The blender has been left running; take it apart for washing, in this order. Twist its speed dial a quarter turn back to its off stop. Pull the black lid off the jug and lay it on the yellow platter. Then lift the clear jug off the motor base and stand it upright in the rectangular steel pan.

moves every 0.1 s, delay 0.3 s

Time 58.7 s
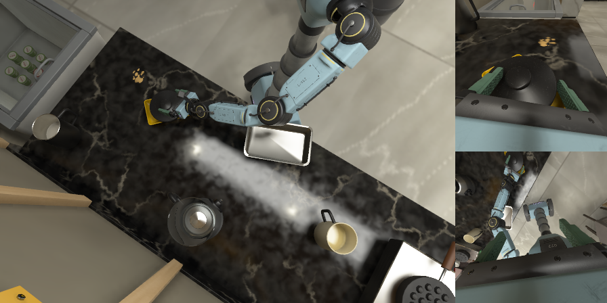C578 R497627396500600500479500598110e525610455 L432792369421549536552523582110e535723332

L501495501
L502487502
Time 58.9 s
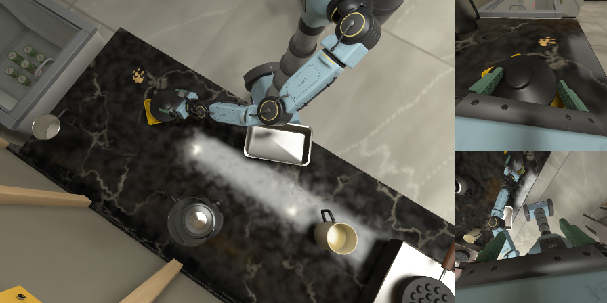C578 R497627396500600500479500598110e525610455 L432792369421549536552523582110e535723332

L503475502500498501500
L505467499501496501486
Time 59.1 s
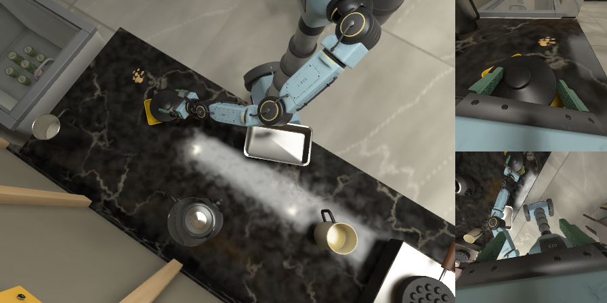C578 R497627396500600500479500598110e525610455 L433792369421549536552523582110e535723332

L509466484502489503500
L510467466504480506473e542524488
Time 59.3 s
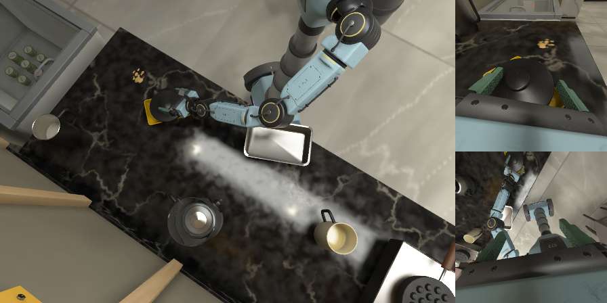C578 R497627396500600500479500598110e525610455 L433788369420549536551523582110e536722330

L512469453504474508500
L513469447505472510487
